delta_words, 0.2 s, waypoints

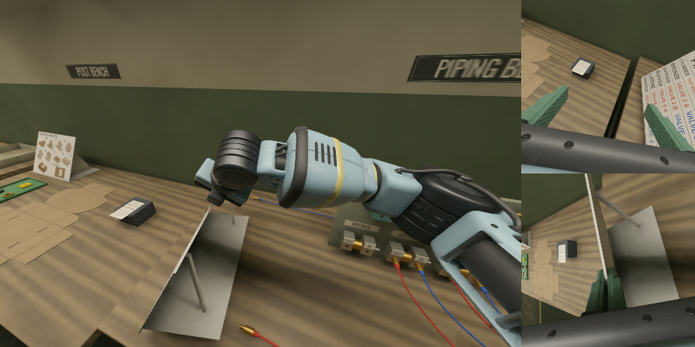R -113 272 361, -38 75 54, 86 51 -10, 3. L -516 153 190, 9 55 83, 99 0 -11, 110. Base. Camera 1404, 0 49 87, 100 0 0

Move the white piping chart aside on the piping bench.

R left 27 down 1 near 15 tipnear 1 cw 8 tipleft 1 close 3 L right 0 tipaway 0 B500500500
